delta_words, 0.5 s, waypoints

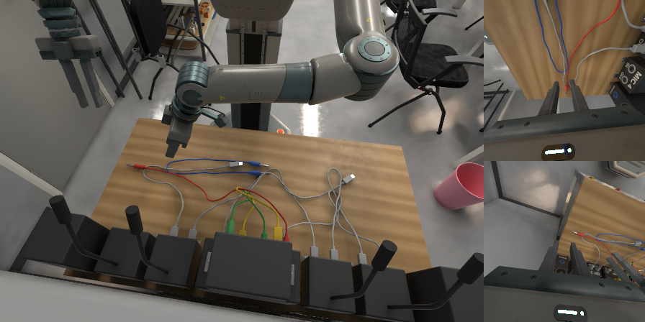R -424 491 495, 2 90 -43, 100 0 4, 30. L -202 571 393, -41 91 2, -4 1 -100, 27. Base. Camera 693, 0 85 52, 100 0 0

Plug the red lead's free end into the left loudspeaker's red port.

R left 1 tipaway 0 L left 112 down 33 away 3 cw 8 B500500500
